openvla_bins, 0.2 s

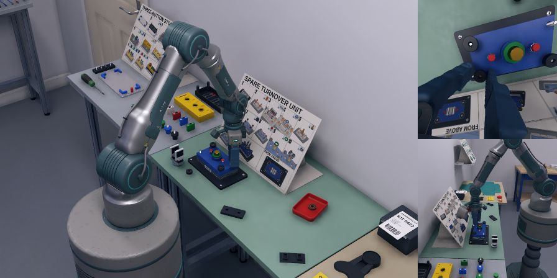R 89 73 2114, 2 81 58, -9 -58 81, 29. Base. Camera 2218, -2 -81 -58

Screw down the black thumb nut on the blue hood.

124 127 126 126 62 81 108 128 128 128
